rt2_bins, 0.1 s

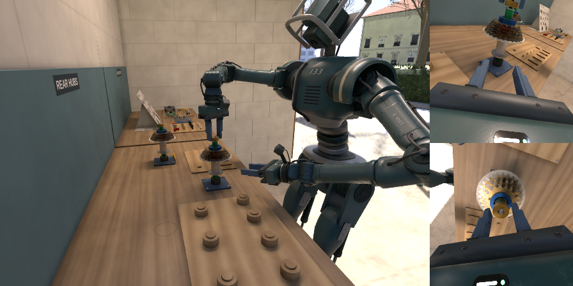R 474 -21 194, 0 1 -100, 88 48 1, 39. L 379 93 95, 63 -76 -16, -77 -64 0, 48. Base. Camera 682 866 453, -22 -93 -30, -97 24 -2

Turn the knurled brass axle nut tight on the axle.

0 128 128 128 128 127 173 164 128 128 128 128 128 128 145 128 128 128
